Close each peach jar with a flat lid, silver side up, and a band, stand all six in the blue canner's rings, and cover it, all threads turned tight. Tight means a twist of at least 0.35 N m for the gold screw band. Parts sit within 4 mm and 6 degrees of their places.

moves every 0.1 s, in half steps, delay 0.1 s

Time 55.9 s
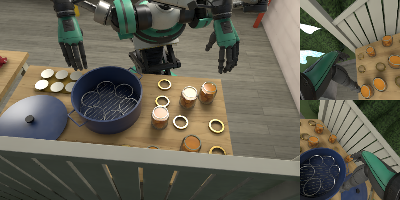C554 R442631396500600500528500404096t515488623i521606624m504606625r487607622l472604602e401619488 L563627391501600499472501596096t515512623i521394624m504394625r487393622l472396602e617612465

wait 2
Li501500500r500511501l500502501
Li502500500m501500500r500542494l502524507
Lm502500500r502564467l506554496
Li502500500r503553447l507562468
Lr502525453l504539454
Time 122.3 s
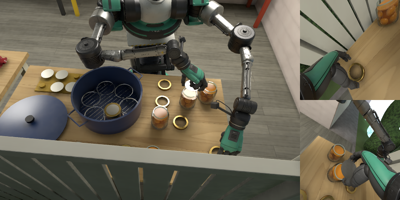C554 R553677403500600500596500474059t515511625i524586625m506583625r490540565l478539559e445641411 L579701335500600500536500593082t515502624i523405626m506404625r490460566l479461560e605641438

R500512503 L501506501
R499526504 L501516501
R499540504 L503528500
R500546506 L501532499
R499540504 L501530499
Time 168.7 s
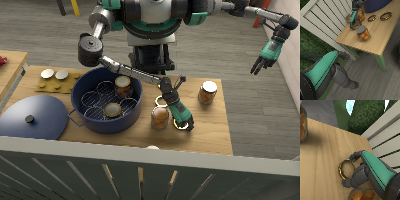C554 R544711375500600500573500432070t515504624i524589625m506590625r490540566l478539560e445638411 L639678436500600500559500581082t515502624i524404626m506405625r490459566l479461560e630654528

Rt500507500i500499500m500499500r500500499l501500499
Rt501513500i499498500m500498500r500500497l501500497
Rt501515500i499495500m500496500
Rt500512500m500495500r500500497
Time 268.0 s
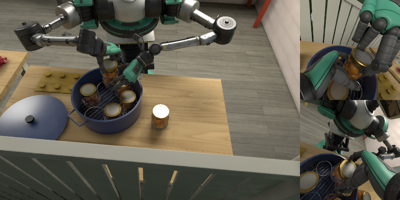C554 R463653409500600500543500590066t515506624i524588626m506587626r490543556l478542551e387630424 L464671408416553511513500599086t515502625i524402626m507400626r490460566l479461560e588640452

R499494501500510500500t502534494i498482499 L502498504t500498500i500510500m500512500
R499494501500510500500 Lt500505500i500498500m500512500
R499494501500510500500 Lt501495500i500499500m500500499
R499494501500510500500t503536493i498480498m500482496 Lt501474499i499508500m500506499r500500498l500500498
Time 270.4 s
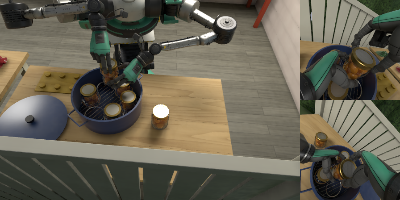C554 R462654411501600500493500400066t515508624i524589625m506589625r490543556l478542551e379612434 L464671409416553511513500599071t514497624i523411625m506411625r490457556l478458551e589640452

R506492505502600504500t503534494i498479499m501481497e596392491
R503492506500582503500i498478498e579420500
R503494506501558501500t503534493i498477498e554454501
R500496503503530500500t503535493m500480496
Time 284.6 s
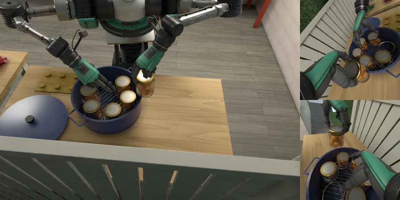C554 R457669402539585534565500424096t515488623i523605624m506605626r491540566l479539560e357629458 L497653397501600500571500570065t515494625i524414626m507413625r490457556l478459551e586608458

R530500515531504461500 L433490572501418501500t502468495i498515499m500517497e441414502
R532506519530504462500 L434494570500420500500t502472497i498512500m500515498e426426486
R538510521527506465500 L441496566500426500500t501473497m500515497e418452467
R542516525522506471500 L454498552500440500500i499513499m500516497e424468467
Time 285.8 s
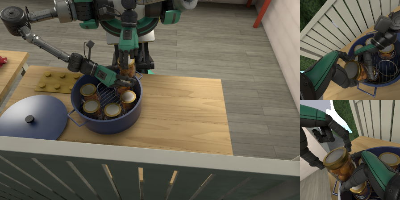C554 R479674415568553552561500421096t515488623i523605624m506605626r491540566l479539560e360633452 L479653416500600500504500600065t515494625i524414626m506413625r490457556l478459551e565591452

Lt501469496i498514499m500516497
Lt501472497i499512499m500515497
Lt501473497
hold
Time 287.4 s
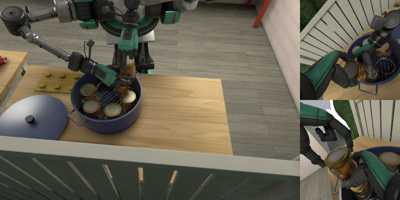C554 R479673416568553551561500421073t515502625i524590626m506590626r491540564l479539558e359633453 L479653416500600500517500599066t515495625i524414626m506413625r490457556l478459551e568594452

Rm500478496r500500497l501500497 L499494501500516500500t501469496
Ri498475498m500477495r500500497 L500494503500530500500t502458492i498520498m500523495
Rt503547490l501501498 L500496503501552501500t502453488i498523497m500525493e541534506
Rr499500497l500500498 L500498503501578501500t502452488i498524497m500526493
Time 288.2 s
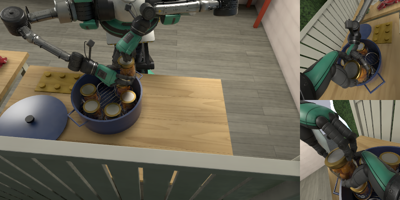C554 R479674416568553551561500420071t514503625i523590626m506590625r491540558l479540553e359633453 L479654416500600501588499547065t515494624i523414626m506413625r490457556l478459551e581612451

Rt505547491r499501499l500501499 L499496501499606501500t500467495i499515499m500517497
L499494501499606501500t500470496i499514499m500516497e464554453
L500494503500606503500t500471497i498513499e450544451
Rm499478496r500501499l500501499 L499496504500606503500
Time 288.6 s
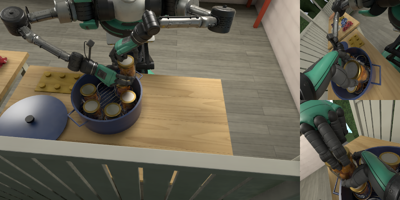C554 R479673416568553551561500420072t515503625i523590626m506589625r490540557l479541552e359633453 L480654416500600500597500475066t515495624i524414626m506414625r490457556l478459551e575623442

L499496504500606500500t501464495i498516499m500519496e419522449
L497496503500608500500t502452489i498522498m500524494e414512455
Rt503547490i499476498r500502499 L497496503500608500500t503450487i498523497m500525493
L499498504500606500500e407500468
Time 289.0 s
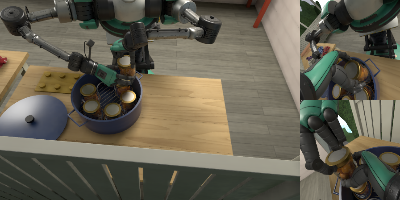C554 R479674416568553551561500421072t516503625i523590626m505589625r490542556l478541551e359633453 L479654416499600500555501416065t515495624i523415626m506414625r490457556l478459551e559627433

L499494504499606499500e413470482
L499494507499606499500t502451488e418436494
L500496506499600499500t502455490i498520497m500522494e430408511
Re503496497 L500494503499580499500t501461493i499517498m500519495e441402522
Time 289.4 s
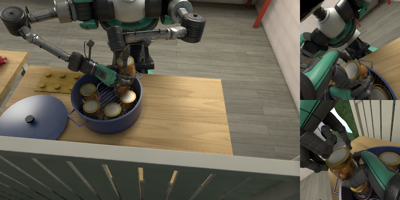C554 R479674416568553551561499421072t514503625i523589625m505589625r490543556l478541551e359633453 L479654416499600501486501401065t517495625i523415626m506414625r490457556l478459551e543617431

L503494503497554497500t498466495i499514499m500517496e458420524
L503496503497528497500t492470496i499513499m501514497
Lt488472497i500512500m501513498e489482506
Rt501548490 L501496501500506497500t487473497m501512498
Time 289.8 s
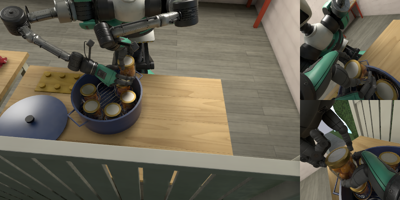C554 R479674416568553550560499420071t517503625i523589625m505589625r490543556l478541551e359633453 L479654416499600500463500407066t522495624i522414625m506415625r490457556l478459551e538607434

Lt487467495i500514499m501515497
Lt490454490i500521498m501521495
L500496503500508500500t490450487i499524497m501524494e497490506
Rt500548490m501479496 L500496503499518501500e488476510
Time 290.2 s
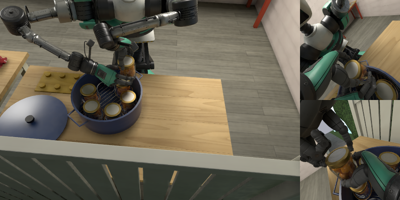C554 R479674416569553550559499420071t516503625i523589625m505589625r490543556l478541551e359633453 L480654416500600501462501408065t521495625i523414626m506415625r490457556l478459551e537607434

L499494504500524500500t490450487e485474513
L499494504499518499500t489451487i500523497
Lt487453488i500522497m501522494
Lt485457490i500520498m502520495
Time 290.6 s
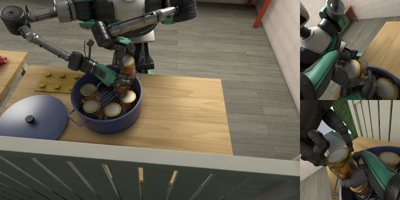C554 R478674416569553549559499419071t517502625i522589625m505588625r490543556l478541551e359633453 L479654416500600500455500411065t521495625i523414626m505415625r490457556l478459551e535604436

Rt498548490m501480497 Lt484462492i500517499m502518496
Rt498530498i500486500m501488499 Lt483467494i501514499m502516497
Rt500505500i500498500m500498500 Lt484469494m502515497
Rt500499500i500501500m500501500 Lt484470495i501513499
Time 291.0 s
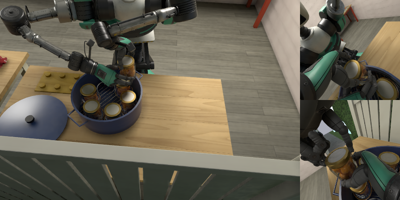C554 R479674415569553549559499419073t516501625i522589625m505589625r490543556l478541551e359633453 L480654416500600500455500411066t517495625i524414626m506414625r490457556l478459551e535604436

Rt500499500i500502500m500502500 Lt486467494i500515499m502517496
Rt500499500i500502500m500502500 Lt495466494i499516499m500520496
Rt501500500i500503500m500502500 Lt506463495m499521496
Rt500497500i500507500m500507500r500499502l500499501 Lt513461494i497515498m498523494
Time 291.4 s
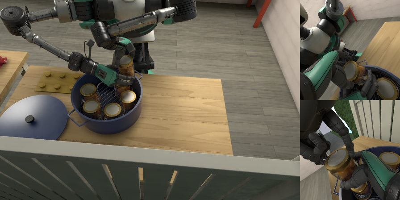C554 R479674416568553551561500420079t517497624i523592625m505591624r490543556l478541551e359633453 L479654416500600500453500412064t500494623i526417626m510413625r490457556l478459551e535604436

Rt499497500i501506500m501507500r500499504l500499503 Lt514461494
Rt498498500r500497505l501497504 Lt513460493i496515498
Rm501502501r500499506l501499505 Lt511459493i496516498m497523495
Rt499502500
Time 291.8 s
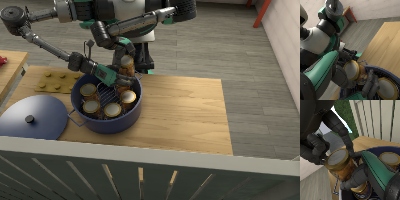C554 R479673416568553552561500421089t515494624i523597625m506598625r490540561l479539555e359633452 L479654416500600500452500412065t510494624i525415625m509413625r490457556l478459551e535604436

Rr500500504l500500503 Lt507460493m498522495
Lt506462494i497516499m499521496
Rr500500502l500500502 Lt506460493i497517498m499521495
R497498500 L499492501500498500500t506458492i497518498m499522495
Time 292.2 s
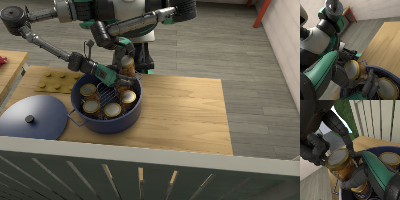C554 R479673416568553552561500421087t515496624i523597625m506598626r490540565l478539558e359633452 L479654416500600500452500412066t514495624i524414626m507414625r490457556l478459551e535604436

R490496493r500500501 L493490502500490500500t505456491i498519498m499523494
R477494484 L483486503500478500500i498520498
R459490473499500501500 L470486505500460500500t503456491e496494504
R441488467497502506500 L458488507500440500500t503459492i498518498m500521495e499502499
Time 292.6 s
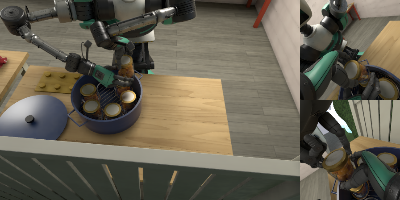C554 R474673412567553551561500421087t515495624i523597625m506598626r490540566l478539559e358633455 L476653417500600500466500406066t515495624i524414626m507414625r490457556l478459551e534604436

R422486460493506510500 L444494508500422500500t502461493i498517498m500520495e509528487
R407488459489508515500 L438498508500412500500t502462494e526552478
R397492461485510522500 L435502508500408500500t502463494i498516499m500519496e533558479
R390496463484512526500 L437502509499406501500t502464495e539550485
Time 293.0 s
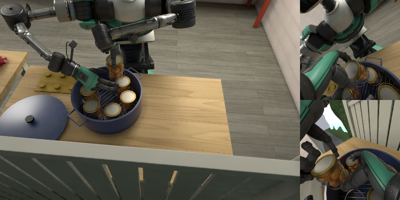C554 R456671403564563544556500417087t515496624i523598625m506598626r490540566l478539559e354635465 L464654418501600500524500403066t515495624i524414625m507414625r490457556l478459551e537612432

R386500464483512527500 L441508510499406501500t502465495i498515499m500518496e544538491
R384504463483512530500 L449516507500406503500i498516499e550518500
R386504461483514530500 L461528504500406503500t502461493i498517498m500520495e556492511
R387504463484514532500 L473540502499406501500t503455490i498521497m499523494e559476519
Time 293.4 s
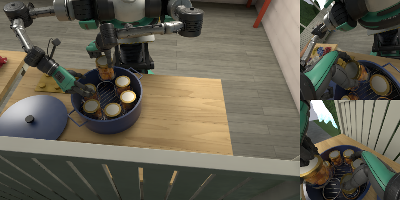C554 R432672395554579529548500412087t515496624i523598625m506598626r490540566l478539559e352639475 L453659419501600501579500439066t515495624i524414626m507414625r490457556l478459551e547616432

R386504464484514532500 L483552503499408501500i498521498e549462524
R387508463485512530500 L492556503499414501500t503456491i498520498e536450528
R390516463487514532500 L496554502499426501500t502459492i498518498m500521495e517442529
R393524463487514532500 L497542500497444500500t502461493i498517498m500520495
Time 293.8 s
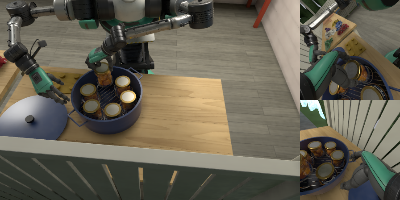C554 R408675386538591516539500408087t515496624i523598625m506598626r490540566l478539559e351640480 L451671419500600501600500494066t515495624i524414626m506414625r490457556l478459551e554607437

R396538465488514533500 L499530501497466500500t502463494
R400548467488512533500 L500514503499482501500t502464495i499516499m500519496
R404558468490514534500 L501502501t502465495i499515499m500518496
R411560469488514533500
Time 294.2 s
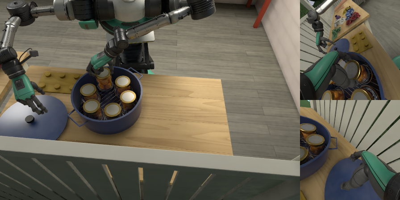C554 R387685379518598506530501405087t515496624i523598625m506598626r490540566l478539559e351640481 L450676419500600501599500511066t515495624i524414626m506414625r490457556l478459551e552602439

R423556471490512529500 Lt502463494i498516499m500519496
R438548478492508523500 Lt502457491i498520498m500522494
R460532484496506516500 Lt502456491m500523494
R478520491499504510500 Lt502455490i498521498
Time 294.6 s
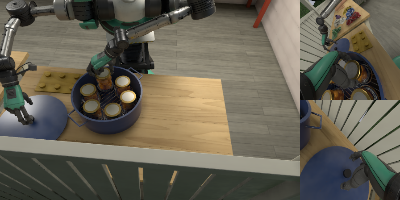C554 R373695373502600501524500403087t515496624i523598625m506598626r490540566l478539559e351640480 L450676419500600500599500511066t515495624i524414626m506414625r490457556l478459551e552602439

R491508497499502504500 Lt502458492i498519498m500522495
Lt502460492i498518498m500521495
Lt503461493i498517498m500520495
Lt503462494
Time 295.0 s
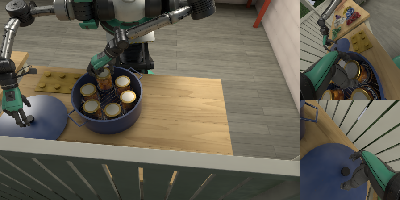C554 R372696373500600500523500403087t515496624i523598625m506598626r490540566l478539559e351640479 L450676419500600500599500511066t515495624i524414625m507414625r490457556l478459551e552602439

Lt502463494i498516499m500519496
Lt502464495
Lt502465495i498515499
hold
Lt503461493i498517498m500520495
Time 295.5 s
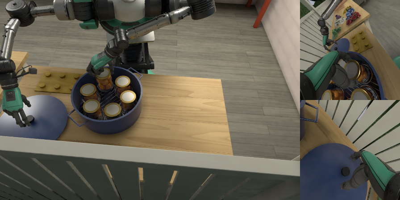C554 R372696373500600500523500403087t515496624i523598625m506598626r490540566l478539559e351640479 L450676419500600500599500511066t515495624i523414626m507414625r490457556l478459551e552602439

Lt503455490i498521498m500523494
Lt503454490m500524494
hold
R501496501 Lt503457491i498520498m499522494
Lt503459492i498518498m499521495
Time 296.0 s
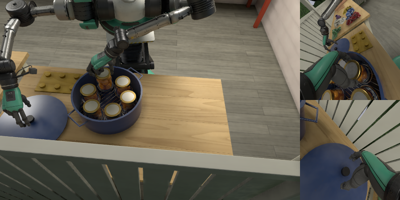C554 R372696373500600500523500403087t515496624i523598625m506598626r490540566l478539559e351640479 L450676419500600500599500511065t515495624i524414626m507414625r490457556l478459551e552602439

Lt503460493
R499498501 Lt503462493i498517498m500520495
Lt502463494
Li498516499m500519496
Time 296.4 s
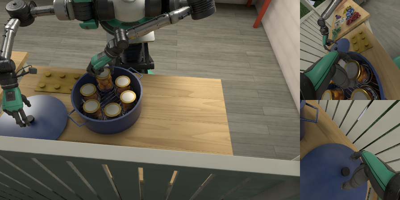C554 R372696373500600500523500403087t515496624i523598625m506598626r490540566l478539559e351640479 L450676419500600500599500511066t515495624i523414626m506414625r490457556l478459551e552602439

R499504499 L499498504499500499500t502464495
R497514494 L496502504
R496526493 L495512506499500499500
R497532494 L496518504t502460493i499518498m500520495
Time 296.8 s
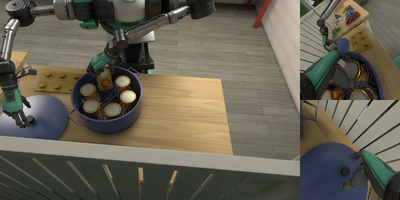C554 R371699372500600500523500403087t515496624i523598625m506598626r490540566l478539559e351639478 L450678420500600500599500511066t515495625i523414626m506414625r490457556l478459551e551602439

R497530497 L499524504499500499500t503452488i498522497m500525493
R500522500 L500524503t503451488i498523497
R501512501 L500522503e489500498
L501518501t503452488e490498499
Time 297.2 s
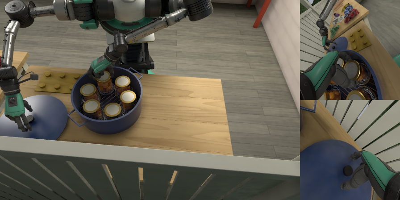C554 R371704371500600500523500403087t515496624i523598625m506598626r490540566l478539559e352639477 L450684420501600499599499511065t515495625i524414626m507414625r490457556l478459551e549602438

L500510500t503455490i498520498m500523494
L500504500t503460492i498518498m500520495
Lt502464494i498516499m500518496
Lt502467496i498514499m500517497
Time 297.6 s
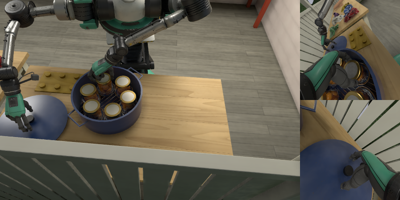C554 R371704371500600500523500403087t515496624i523598625m506598626r490540566l478539559e352639477 L450686420500600499599500511066t515495625i524414626m507414625r490457556l478459551e548603438

Lt502469496i498513499
Lt502470496
Rt500503500i500498500m500499500 L501502501t502472497i498512499m500515497
Rt500509500i500493500m500493500 Lt500488500i499505500m500506499
Rt500513500i500488500m500489500 Lt499500500i500499500m500499500
Rt500513500i500488500m500489500 Lt500501500
Rt500513500i500488500m500488500 Lt500501500i500498500m500498500
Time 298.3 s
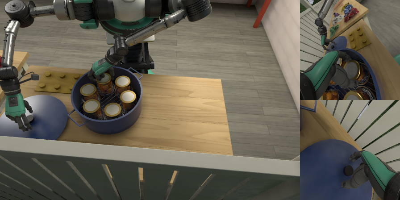C554 R371704372500600500523500403069t515506624i523588625m506590626r490540566l478539559e352639477 L450686420500600499599500511069t515497624i524413626m507412625r490457556l478459551e548603438

Rt500512500i500488500m500488500 Lt500502500i500498500m500498500
Rt500510500i500488500m500488500 Lt500504500i500496500m500496500
Rt500509500i500488500m500488500 Lt500507500i500491500m500492500r500500503l501502502
Rt500509500i500488500m500487500 Lt500504500i500494500m500494500r500501504l500502505
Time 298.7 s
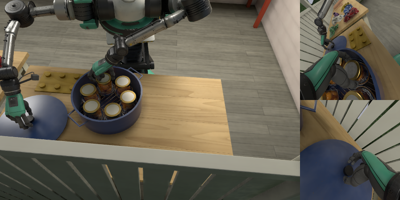C554 R371704372500600500523500403041t515519624i523574625m506576626r490540566l478539559e352639477 L450687420501600499599499511076t515500624i524409626m507409625r490457556l478459551e548603438

Rt500499500i500495500m500493500 Lr500504505l500501504
Rt501510498i499497499m500497498r500500499l501500499 Lt500499500m499500500r500502506l500501503
Rt502526492i498490496m500491495r500500497l501500497 Lt500499500r500500504l500499503
Rt504541483i498483493m500484492 Lt500499500r500499503
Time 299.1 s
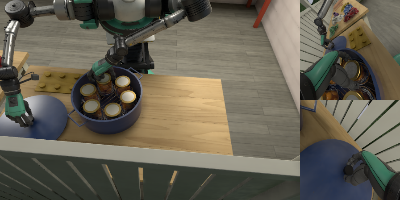C554 R371704372500600500523500403030t515522624i523567625m506568625r490540565l479539559e352639477 L450687420501600499599499511083t515503624i524404626m507404625r490460563l478461555e548603438

R500486500t504538484i498482493r500500497 L499488501r500500502l500499503
R501470501499498501500t504540482i498477492m499479491r500500497l500500498 L501474501
R507440501499494501500l500500498 L514456502r500501501
R513408504500492500500r500500497l500501498 L530442503r500500501l501501501
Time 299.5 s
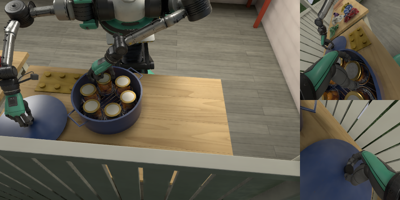C554 R371701372500600500524500403027t515526624i524567625m506568625r490540562l479539555e351639478 L450684420501600499599499511082t515502624i524404626m506404625r490460565l478460559e550602439

R521382506499488499500t505540482r500500497l501501498e499502504 L558442505e569488529
R530374509499484499500e500502497 L587452507e590498538
R547384514500480500500t506539483m500481492r500501497l500501498 L612470506e611512549
R567404519500478500500t506538483i496480492 L629482506501500501500e621528561
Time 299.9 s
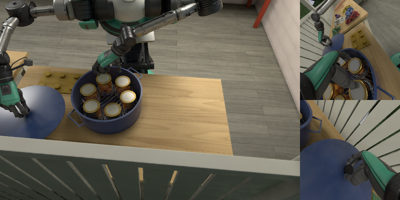C554 R375679373500600499533499405026t514525624i525566625m505567625r491540559l479540553e351639478 L463673421501600499599500511083t515502624i524404626m506404625r490460566l479461560e567601446

R591434525500478500500t505537484i496480493m500482492 L638490508e620538574
R610462532500478500500t505537485r499501499l500501499 L639494509e613546584
R621480534500478500500t505536485m500482493 L639494509e601552591
R627490537500478500500i496481493m500483493r499501499 L638496508e587554598
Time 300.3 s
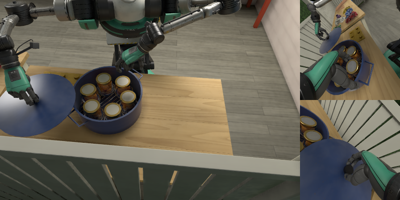C554 R394668378500600500547500412026t515525624i525566625m505567625r490541557l478542551e352637475 L490671422499600499599501511083t515502624i524404626m506404625r490460566l479461560e591610463

R630496537501478499500t505535486r500502499 L626500508e567554590
R630498537501478499500 L608504508e548548578
R630494537500478500500 L578506504e529534554
R629498538500480500500 L548510504e514524529
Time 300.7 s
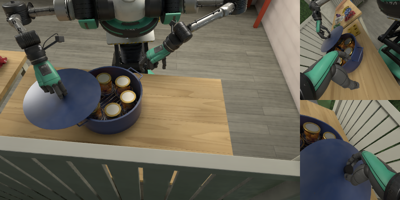C554 R421668386500600500560500420027t515525624i525566625m506567625r490543556l478542551e353634468 L514671424499600499599501511083t515502624i524404626m506404625r490460566l479461560e602620480

R629494535499480499500 L524506501501500499500e506508514
R626496535501480499500
R614498533501480499500
R594504528500484500500
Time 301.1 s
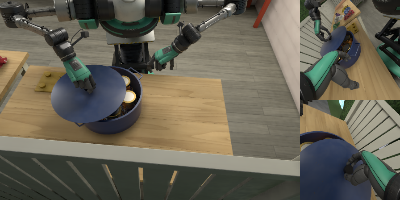C554 R447668394499600500571501430027t515525624i525566625m506567625r490543556l478542551e359627454 L519672424500600499599500511083t515502624i524404626m506404625r490460566l479461560e603621481

R563506518499490499500t505534487m500484493
R536506512499494499500
R514502505
L500498503
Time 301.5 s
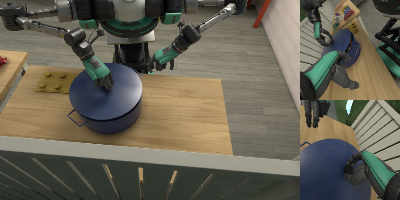C554 R459670397500600500576500435027t516525624i525566625m506567625r490543556l478542551e363625448 L519672424500600500599500511083t515502624i524404626m506404625r490460566l479461560e603621481

hold
hold
hold
hold
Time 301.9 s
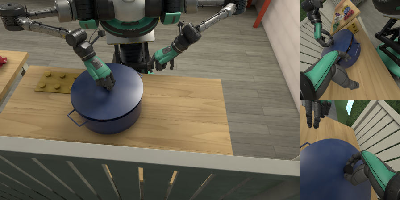C554 R459670397500600500576500435027t516525624i525566625m506567625r490543556l478542551e363625448 L519672424500600500599500511083t515502624i524404626m506404625r490460566l479461560e603621482

hold
R499498501
R497504503499500501500
R496512504
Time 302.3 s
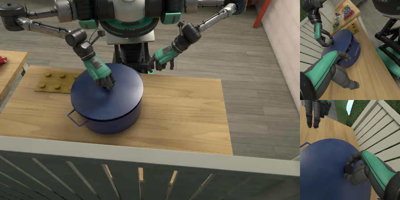C554 R459670397500600500576500435027t516525624i525566625m506567625r490543556l478542551e363625448 L519672424500600500599500511083t515502624i524404626m506404625r490460566l479461560e603621482

R496516504
R497514503
R500512503
R501506501499500501500
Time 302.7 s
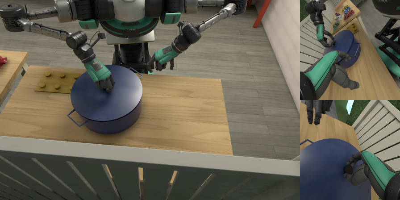C554 R458674398499600499576500435027t516525624i525566625m506567625r490543556l478542551e362627449 L519672424500600500599500511083t515502624i524404626m506404625r490460566l479461560e603621482

R501504501
hold
hold
R500502500t502527491i497485495m499488496
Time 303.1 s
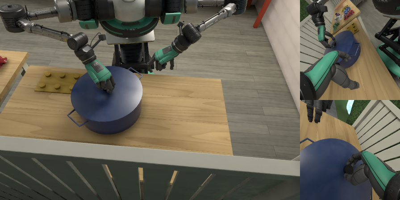C554 R458675398499600499576500435027t516525624i525566625m506567625r490543556l478542551e362627449 L519672424500600500599500511083t515502624i524404626m506404625r490460566l479461560e603621482

Rt501510498i499495499m500496499
Rt500499500i500501500m500501500
Rt500499500i500501500
Rt500499500i500502500m500502500
Rt500499500i500502500m500502500
